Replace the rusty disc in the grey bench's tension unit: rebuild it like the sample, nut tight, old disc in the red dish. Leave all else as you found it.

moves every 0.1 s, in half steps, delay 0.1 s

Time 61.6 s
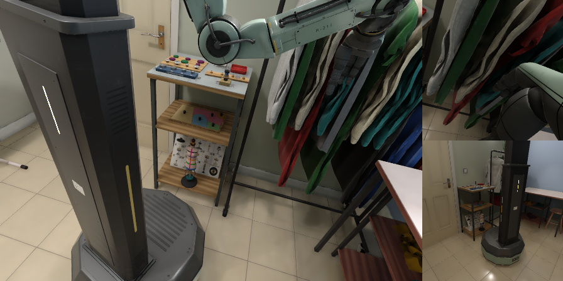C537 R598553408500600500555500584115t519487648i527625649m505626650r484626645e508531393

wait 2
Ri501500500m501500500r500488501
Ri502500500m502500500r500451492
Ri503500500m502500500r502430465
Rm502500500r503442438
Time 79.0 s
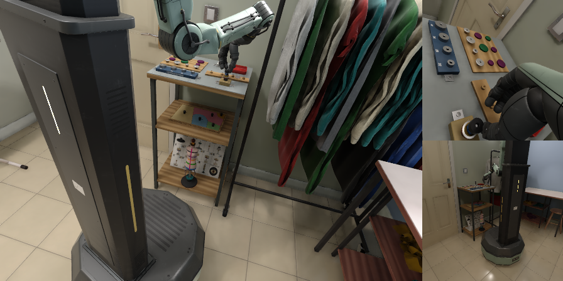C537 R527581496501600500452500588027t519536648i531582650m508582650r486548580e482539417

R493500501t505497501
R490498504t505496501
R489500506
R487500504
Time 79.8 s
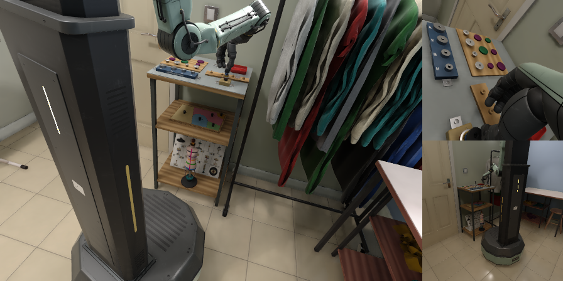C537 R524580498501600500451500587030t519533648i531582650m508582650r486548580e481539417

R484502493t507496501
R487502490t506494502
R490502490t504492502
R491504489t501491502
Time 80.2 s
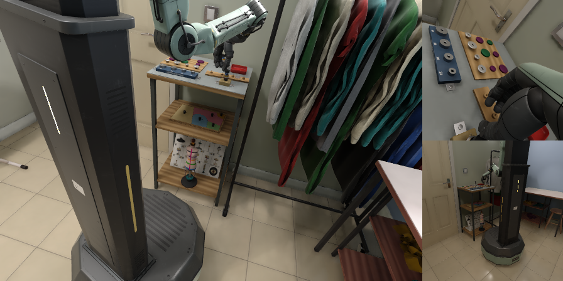C537 R521580497501600500452500587027t524535648i531582650m508582650r486548580e479540416

R493504487t499491502
R496502487t498491501
R498502487t497491501
R500502486t495492501
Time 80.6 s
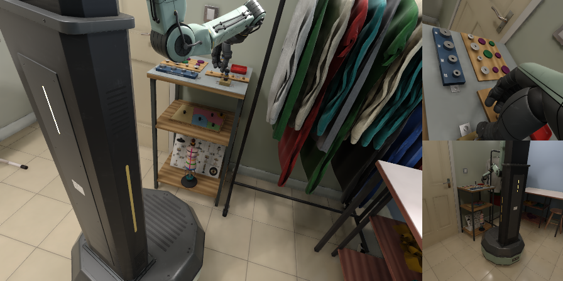C537 R519580495500600500452500588031t525532649i531582650m508582650r486548580e477540414

R503500486t494492501
R504500487t493493500
R506500489t493495500
R508500489t494498500
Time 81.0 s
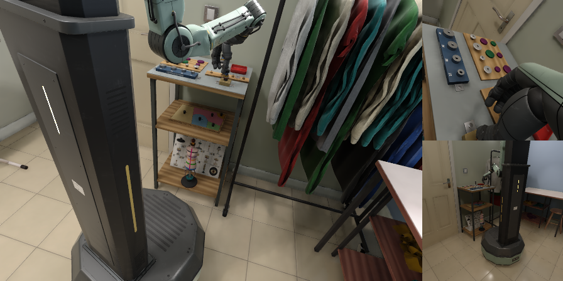C537 R519580492500600500452500588037t522526650i531582650m508582650r486548580e476541413

R510500490t494500500
R511500494t494501499
R513496496t495502499
R514494497t495503499
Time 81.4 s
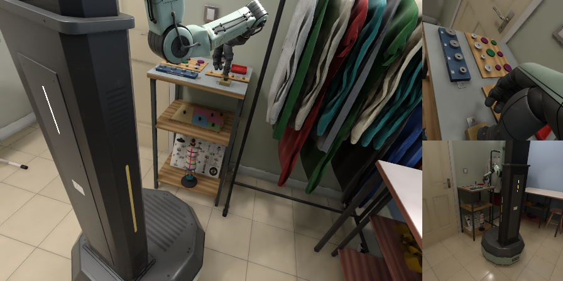C537 R521580490500600500452500588037t520526649i531582650m508582650r486548580e476541412

R514492500t495504499
R516490501t495505499
R514490503t495506499
R511490506t496507498
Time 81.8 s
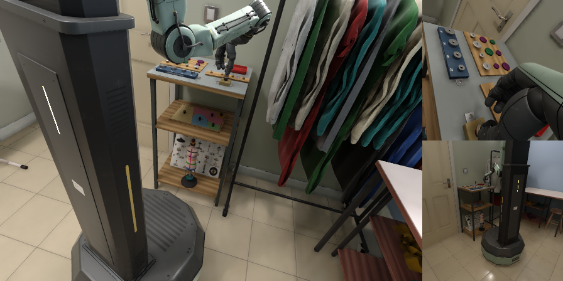C537 R524579490500600500452500588037t519526649i531582650m508582650r486548580e477540413

R511490508t497508498
R510490510t498509498
R507494510t500509499
R504498510
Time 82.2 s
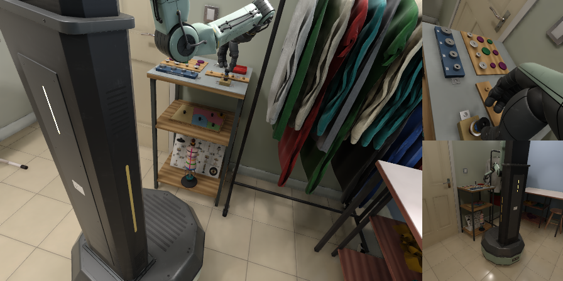C537 R526577491500600500452500588032t515531648i531582650m508582650r486548580e479540414

R504500510t502504500
R504502510t502502500
R503502508t503501500
R502502510t502500500
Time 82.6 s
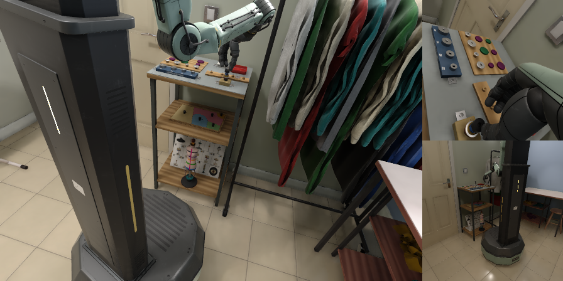C537 R527577493500600500452500588029t517534648i531582650m508582650r486548580e481539416

R499502510t502500500
R497502511
R496502510t502501500
R494500509
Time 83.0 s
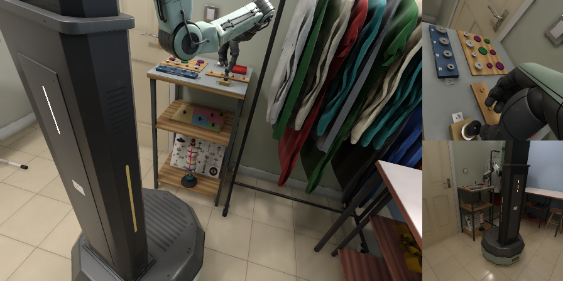C537 R527577495501600500452500588031t518531648i531582650m508582650r486548580e482539417

R493500507
R490502507t503502500
R487500504
R487500502
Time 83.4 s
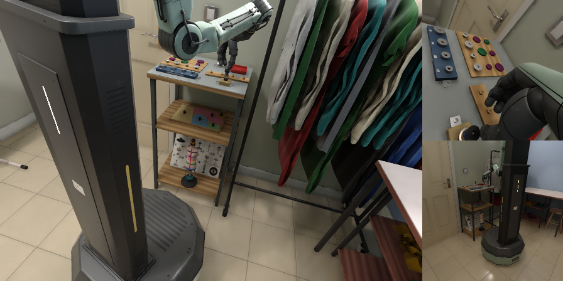C537 R525577497501600500452500588032t518531649i531582650m508582650r486548580e481539417

R489500500t505501500
R489500497
R490500496t505499500
R490502496t504497501
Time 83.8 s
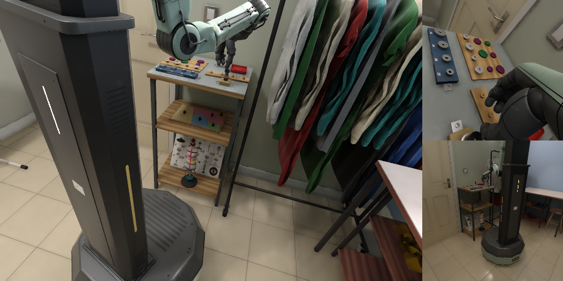C537 R523577497501600500452500588029t520534648i531582650m508582650r486548580e480539417

R490500496
R491500494t500497501
R494500492t499497500
R494500492t498497500
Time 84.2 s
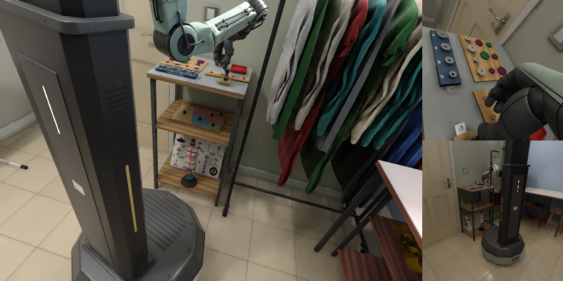C537 R521577496500600500452500588030t522532649i531582650m508582650r486548580e478540416

R496502490
R498502490t498496500
R500500489t499495501
R503500489t499494501
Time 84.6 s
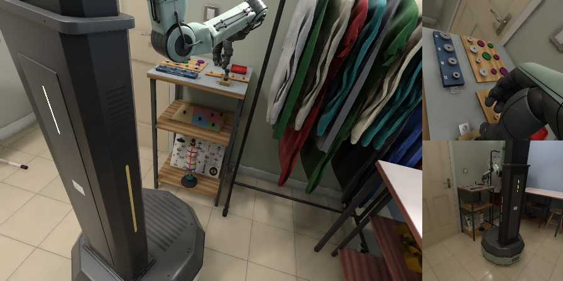C537 R520577494500600500452500588028t520534648i531582650m508582650r486548580e477540414

R504502487t499493502
R506502489t499491502
R510502490t498490502
R511502491t497490501
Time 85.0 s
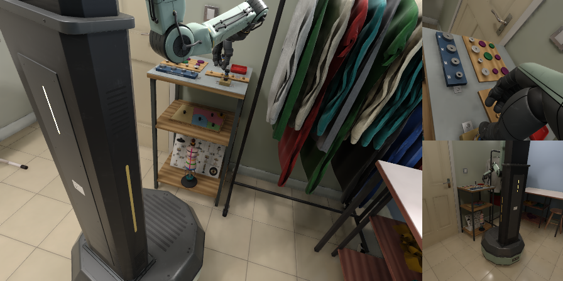C537 R520577492500600500452500588030t522533649i531582650m508582650r486548580e476540413

R511502494t495493500
R510502496t496497500
R510502496t496499500
R511500497t497500500
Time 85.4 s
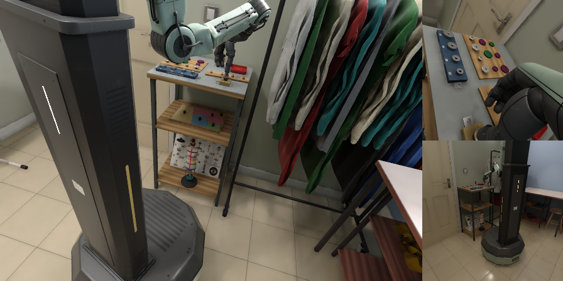C537 R522577490500600500452500588037t520526649i531582650m508582650r486548580e477540413

R511500500t498502500
R511500503t498503500
R510500504t499504500
R509500506t499504499
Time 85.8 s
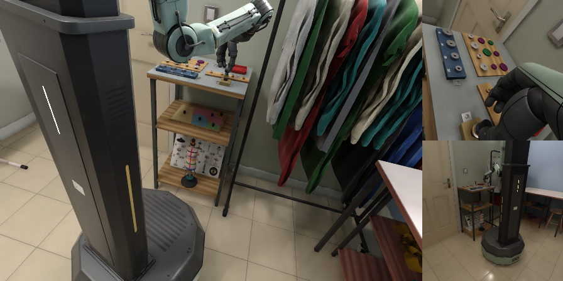C537 R525577490500600500452500588036t518527649i531582650m508582650r486548580e478540414

R507502507t500504499
R507502507t500504499
R506502508t500504499
R504502510t500505499
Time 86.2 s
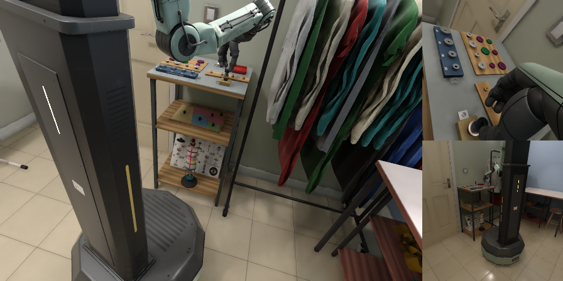C537 R526577491500600500452500588034t518529649i531582650m508582650r486548580e480540415

R503500511
R500500511
R499502510t501504500
R499502510
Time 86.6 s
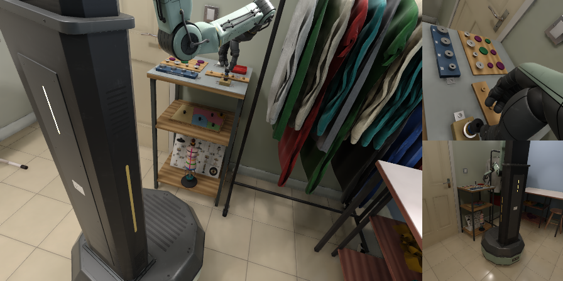C537 R527577494500600500452500588032t518531648i531582650m508582650r486548580e481539416

R496502510
R494502509t502502500
R493502507
R492502506t502501500
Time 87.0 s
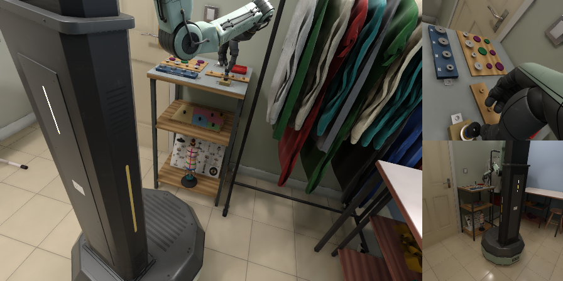C537 R526577496501600500452500588031t518532649i531582650m508582650r486548580e482539417

R493502504t503501500
hold
Rt504500500
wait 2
R494500500t504499500
